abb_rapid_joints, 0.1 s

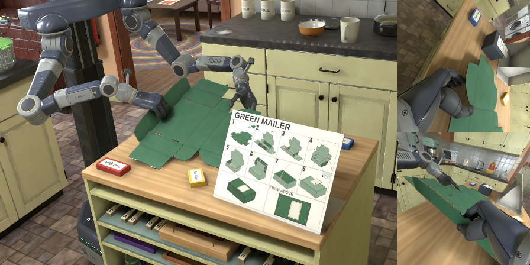R joints 59 54 -91 107 57 -43 28, 486 -48 98, 3 49 -87, 89 38 24, 0, tips 21 42 123, 20 53 125, 4 50 125, -12 46 120, -27 51 109. L joints 18 48 -13 47 56 -65 52, 701 159 72, 16 -95 -26, -71 -30 64, 60, tips 15 -9 124, 21 -84 125, 4 -84 125, -12 -85 122, -28 -87 110. Torso joints 601. Base. Camera 1815 -1149 885, -64 62 -46, 73 68 -9
T_ROB_R: MoveAbsJ [58.5,54.1,-90.9,107.2,57.3,-42.5,27.9], vmax, fine, tool0;
T_ROB_R: g_MoveTo 0.0;
T_ROB_R: Set_thumb [21.5,41.8,122.6];
T_ROB_R: Set_index [20.5,53.4,124.5];
T_ROB_R: Set_middle [4.4,50.1,125.4];
T_ROB_R: Set_ring [-12.1,46.2,120.4];
T_ROB_R: Set_little [-27.3,50.6,109.3];
T_ROB_L: MoveAbsJ [18.3,48.3,-12.9,46.9,56.1,-65.3,51.9], vmax, fine, tool0;
T_ROB_L: g_MoveTo 59.8;
T_ROB_L: Set_thumb [15.1,-9.2,124.0];
T_ROB_L: Set_index [20.6,-83.8,125.5];
T_ROB_L: Set_middle [4.0,-84.1,125.2];
T_ROB_L: Set_ring [-12.4,-84.8,121.6];
T_ROB_L: Set_little [-27.6,-87.2,109.5];
Set_torso [601.0];
Set_base [0.0,0.0,0.0];

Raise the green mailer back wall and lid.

T_ROB_R: MoveAbsJ [58.5,54.1,-90.9,107.1,57.7,-42.5,27.8], vmax, fine, tool0;
T_ROB_R: Set_thumb [21.9,78.5,99.7];
T_ROB_R: Set_index [19.5,27.2,108.7];
T_ROB_R: Set_middle [4.7,43.4,122.1];
T_ROB_R: Set_ring [-11.6,44.4,119.7];
T_ROB_R: Set_little [-27.2,50.6,109.3];
T_ROB_L: MoveAbsJ [14.9,48.9,-13.2,45.8,55.1,-62.3,54.4], vmax, fine, tool0;
T_ROB_L: g_MoveTo 60.2;
T_ROB_L: Set_thumb [15.3,-8.9,124.0];
T_ROB_L: Set_index [20.5,-84.0,125.5];
T_ROB_L: Set_middle [4.0,-84.3,125.2];
T_ROB_L: Set_ring [-12.4,-85.0,121.7];
T_ROB_L: Set_little [-27.5,-87.2,109.5];
